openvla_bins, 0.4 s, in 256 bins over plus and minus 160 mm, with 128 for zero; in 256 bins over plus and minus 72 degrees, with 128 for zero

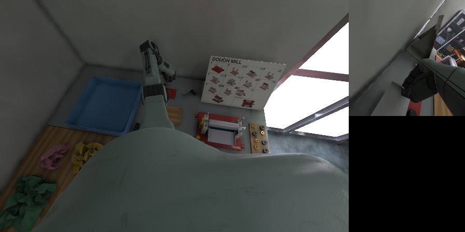R -48 -262 951, -11 43 89, 98 18 4, 0, tips 19 47 149, 26 64 150, 11 64 148, -13 48 76. Base. Camera 1599, 0 -45 -89

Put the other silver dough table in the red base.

139 117 103 128 124 120 0 128 128 128 128 128 129 128 128 128 128 129 124 128 128 128
